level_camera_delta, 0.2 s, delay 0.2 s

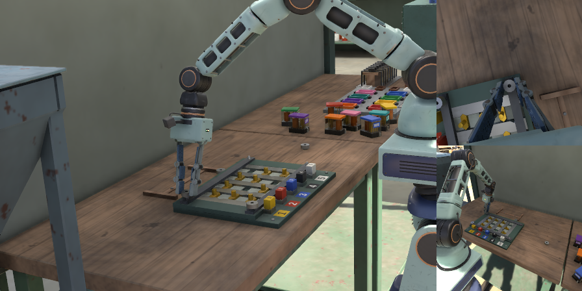R -120 592 1637, -14 96 -24, -88 -1 48, 29. Base. Camera 1539, -2 28 96, 100 6 0

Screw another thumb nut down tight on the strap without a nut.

R500504497499608498471
